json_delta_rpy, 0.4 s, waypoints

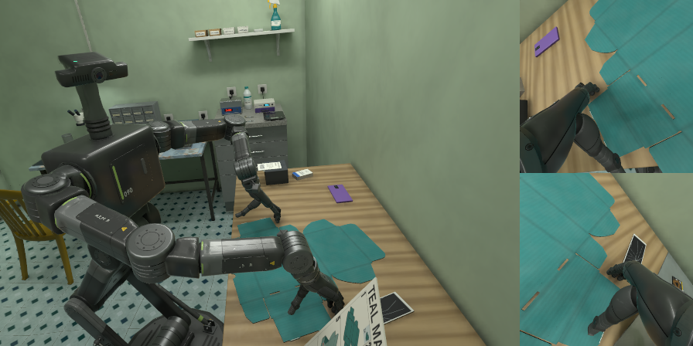R 643 -114 880, -22 -16 -96, 79 55 -27, 96, tips 15 -12 123, 21 106 124, 4 108 125, -13 107 121, -28 105 102. L 378 225 881, -33 -23 -92, -76 -52 40, 96, tips 15 36 106, 21 -130 107, 4 -132 107, -13 -131 104, -31 -125 83. Base. Camera 731 -659 1548, -31 84 -44, 95 31 -8

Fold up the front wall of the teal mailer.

{"right": {"position": {"x": -32.1, "y": -13.5, "z": -1.9}, "rotation": {"roll": -0.4, "pitch": 0.3, "yaw": -2.7}, "thumb": {"thumb_x": 0.1, "thumb_y": 0.0, "thumb_z": 0.1}, "index": {"index_x": -0.1, "index_y": 0.1, "index_z": 0.0}, "middle": {"middle_x": 0.0, "middle_y": -2.4, "middle_z": 0.4}, "ring": {"ring_x": -0.1, "ring_y": -0.1, "ring_z": 0.0}, "little": {"little_x": 0.1, "little_y": -0.5, "little_z": -0.3}}, "left": {"position": {"x": -19.9, "y": -3.4, "z": -1.3}, "rotation": {"roll": -0.3, "pitch": 0.7, "yaw": -3.1}, "thumb": {"thumb_x": 0.1, "thumb_y": -0.3, "thumb_z": 0.4}, "index": {"index_x": -0.1, "index_y": 0.1, "index_z": 0.5}, "middle": {"middle_x": 0.1, "middle_y": 2.1, "middle_z": 1.3}, "little": {"little_x": 0.3, "little_y": -0.1, "little_z": 0.0}}}
